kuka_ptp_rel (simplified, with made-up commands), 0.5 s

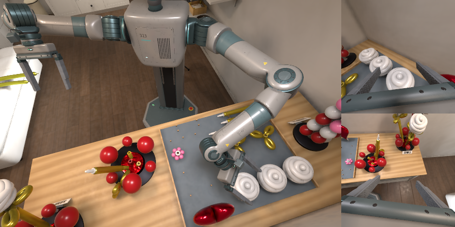R joints 125 78 -87 133 -81 91 -134, 474 -377 396, 49 9 -87, 17 -98 0, 128. L joints 98 44 -119 96 48 -97 127, 698 493 156, 28 76 -59, 94 -35 0, 128. Torso joints 682. Base. Camera 832 218 882, -51 -13 -85, -16 99 -6

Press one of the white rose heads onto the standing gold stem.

R: PTP_REL {A1 0.03, A2 -0.05, A3 0.02, A4 0.02, A5 0.02, A6 0.03, A7 0.06}
L: PTP_REL {A1 -0.83, A2 -0.05, A3 0.01, A4 -0.31, A5 -0.50, A6 0.36, A7 0.38}
